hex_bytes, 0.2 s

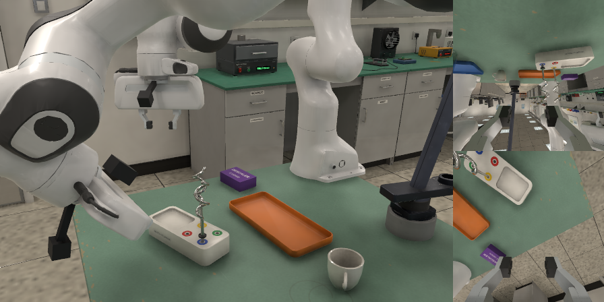R -153 256 859, 0 99 -13, -99 2 13, 43. L -141 295 522, 57 71 42, -58 -1 81, 44. Camera 477, 0 35 94, 100 1 0

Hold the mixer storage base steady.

84B7D88B08438256268007F581A8A47876AD77F81A
